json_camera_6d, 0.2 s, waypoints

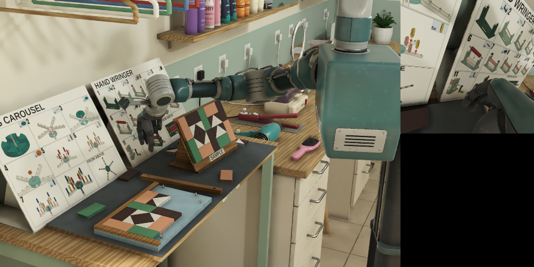R -160 31 1743, 2 93 36, -38 -33 86, 47, tips 15 16 125, 24 77 125, 6 78 126, -10 40 66, -22 40 59. Base. Camera 1609, 1 -94 -34
{"arm": {"position": [-0.160, 0.031, 1.743], "rotation": [-0.925, 0.159, -0.346, -0.380, -0.329, 0.865], "gripper": 0.047, "thumb": [0.015, 0.016, 0.125], "index": [0.024, 0.077, 0.125], "middle": [0.006, 0.078, 0.126], "ring": [-0.010, 0.040, 0.066], "little": [-0.022, 0.040, 0.059]}, "base": [0.000, 0.000, 0.000]}

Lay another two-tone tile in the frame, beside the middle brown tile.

{"arm": {"position": [-0.154, 0.017, 1.782], "rotation": [-0.977, 0.104, -0.187, -0.212, -0.351, 0.912], "gripper": 0.046, "thumb": [0.015, 0.016, 0.124], "index": [0.024, 0.077, 0.125], "middle": [0.006, 0.078, 0.126], "ring": [-0.010, 0.040, 0.066], "little": [-0.022, 0.040, 0.059]}, "base": [0.000, 0.000, 0.000]}
